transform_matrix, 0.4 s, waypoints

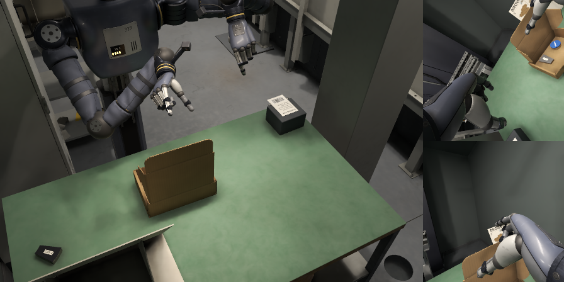R 537 24 363, 85 12 -51, 40 -77 49, 69, tips 15 -10 124, 15 104 124, 6 44 75, -10 40 66, -21 39 60. L 449 289 382, 8 19 -98, -93 37 0, 45, tips 15 -5 125, 15 -88 125, 6 -43 74, -10 -40 66, -21 -39 60. Base. Camera 1371 -330 1150, -61 34 -71, 49 87 0
right matrix: 0.340 0.404 0.849 0.537 0.624 -0.773 0.117 0.024 0.704 0.490 -0.515 0.363; gripper: 0.069; thumb: 0.015 -0.010 0.124; index: 0.015 0.104 0.124; middle: 0.006 0.044 0.075; ring: -0.010 0.040 0.066; little: -0.021 0.039 0.060
left matrix: -0.361 -0.929 0.076 0.449 -0.909 0.369 0.194 0.289 -0.208 0.001 -0.978 0.382; gripper: 0.045; thumb: 0.015 -0.005 0.125; index: 0.015 -0.088 0.125; middle: 0.006 -0.043 0.074; ring: -0.010 -0.040 0.066; little: -0.021 -0.039 0.060
base: 0.000 0.000 0.000

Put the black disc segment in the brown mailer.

right matrix: 0.163 0.725 0.669 0.582 0.880 -0.413 0.233 -0.119 0.446 0.551 -0.706 0.303; gripper: 0.068; thumb: 0.015 -0.009 0.124; index: 0.015 0.103 0.124
left matrix: -0.361 -0.929 0.075 0.449 -0.909 0.369 0.196 0.287 -0.210 0.002 -0.978 0.382
